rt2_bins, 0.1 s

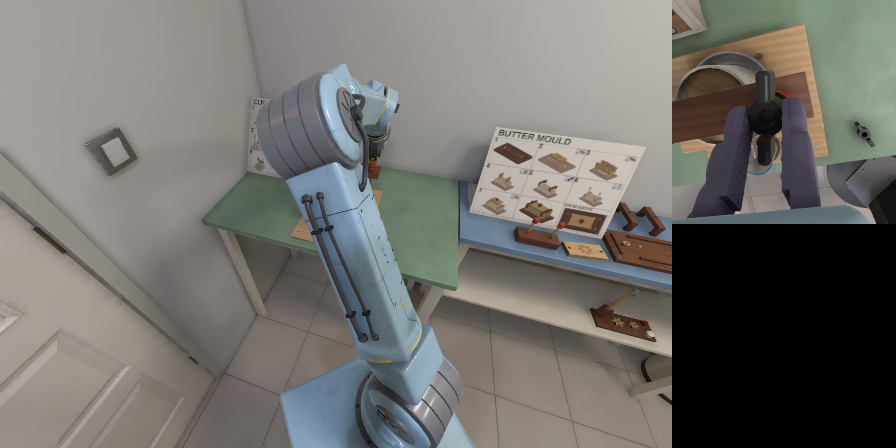R 583 -215 281, 38 -34 -86, -68 -73 -1, 20. Base. Head -23 46. Camera 14 153 677, 64 -27 -72, -39 -92 0

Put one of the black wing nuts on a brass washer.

0 128 128 128 128 128 128 41 128 128 128 128 128
